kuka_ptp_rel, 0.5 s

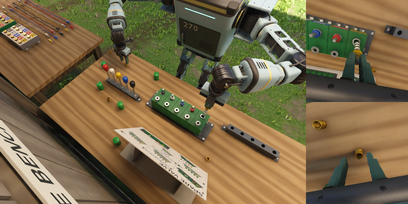R joints 96 75 -101 116 78 -72 44, 380 -387 52, -1 0 -100, 1 100 0, 40. L joints 111 51 -90 102 93 -93 50, 487 272 214, 0 0 -100, 1 100 0, 10. Torso joints 473. Base. Camera 953 307 904, -41 -33 -85, -58 81 -3

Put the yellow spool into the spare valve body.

R: PTP_REL {A1 -0.17, A2 -0.08, A3 -0.11, A4 -0.26, A5 0.01, A6 0.20, A7 -0.15}
L: PTP_REL {A1 -0.93, A2 -0.51, A3 -0.22, A4 -0.22, A5 -0.68, A6 0.71, A7 0.27}
L: GRIP(0.1)
